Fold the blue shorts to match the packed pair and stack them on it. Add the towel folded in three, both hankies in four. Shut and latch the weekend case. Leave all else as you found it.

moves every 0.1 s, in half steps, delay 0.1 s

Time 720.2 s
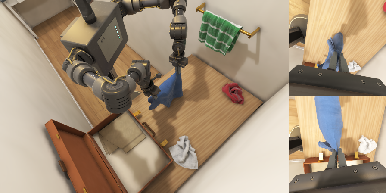C559 R484717371521598496580481443006e454621323 L524717416499598481577488437008e528636487

R563450488485480493500 L521452518492478501500
R563454488485480493500 L523452517492478501500
R563458488485480493500 L523458517492480501500e500476540
R563460488485480493500 L522460514490480499500
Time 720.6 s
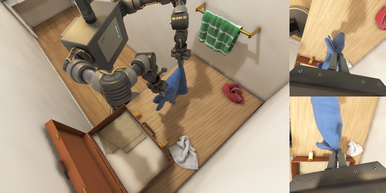C559 R495708369525596490585473455006e454614328 L528708419502597476585486449008e529631496

R564462489484480494500 L521464512490478502500
R562466489485480496500 L519466508490478502500
R563468491485480496500 L520468507489478504500
R564468489484482494500e513480534 L523468504489480504500
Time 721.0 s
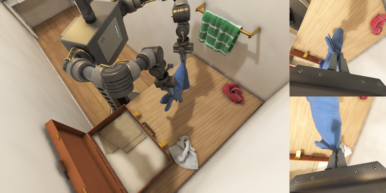C559 R509700366531594484590466472006e457610333 L532700422505595470592483464008e529628502

R564470489483482496500 L524470502490480505500
R566470490483480496500 L524470502492478504500
R569472490483480496500 L526472501490478502500
R570476489484480494500 L525476498490480502500
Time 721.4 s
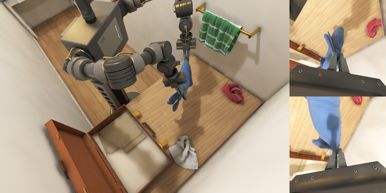C559 R523694364535591478591461488006e459607339 L537695422507593465596484479008e528627507

R564480489485482496500 L524480497490482502500
R556484490487484497500 L521484497492482504500
R542488494490488497500 L515488497493486502500
R529492496493492496500 L510492498496490502500
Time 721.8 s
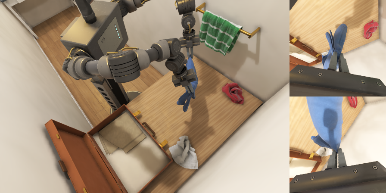C559 R534691362540588474591459501006e463606345 L542691422510591461598485490008e528627509

R515496497 L504494498
hold
hold
hold
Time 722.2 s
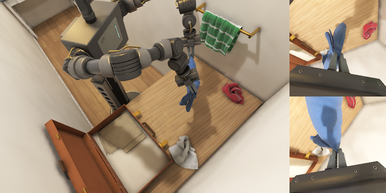C559 R538690362542587473591458505006e464607347 L543690421511591459599486495008e528627510

hold
hold
hold
hold
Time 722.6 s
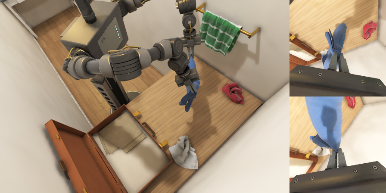C559 R538690362542587473591458505006e464607347 L543691421511591459599486495008e528627510

hold
B500500499
L499498502 B500500493
B500500482
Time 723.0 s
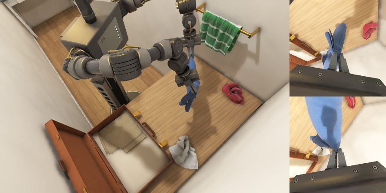C559 R538690362542587473591458505006e464607347 L543691421511591459599486494008e528627509

R498498499 B500500469
R497498495 L497498495 B500500457
L496498492 B500500446
R495500493 B500500436
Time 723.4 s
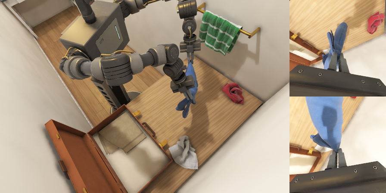C559 R531690352539587469591458498006e456607342 L540690410507591459598486487008e532627499

B500500430
L497498500 B500500424
B500500420
R497498500 B500500417
